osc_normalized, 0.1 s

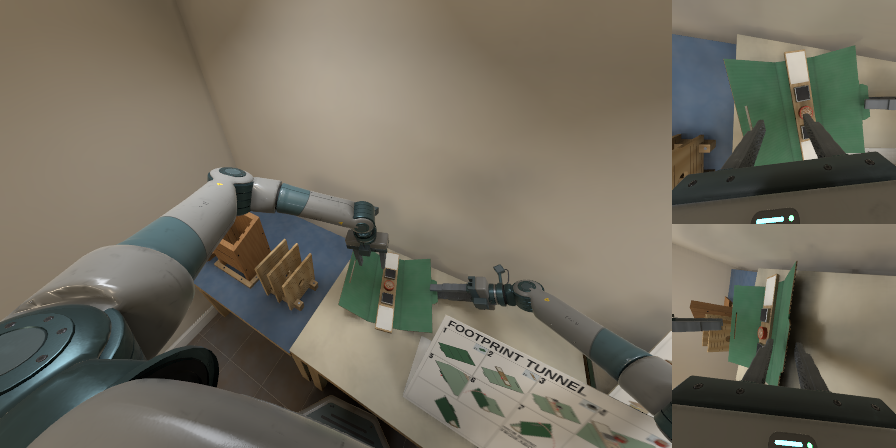R 626 -169 58, 6 81 -58, 6 -58 -81, 39. L 612 75 130, 15 -18 -97, 6 -98 19, 70. Base. Camera 132 28 812, 65 25 -72, 36 -93 0

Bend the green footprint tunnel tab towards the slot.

[0.000, 0.000, 0.000, 0.000, 0.000, 0.000, 0.38, 0.020, 0.115, -0.001, -0.089, 0.059, -0.025, -0.10, 0.000, 0.000, 0.000]
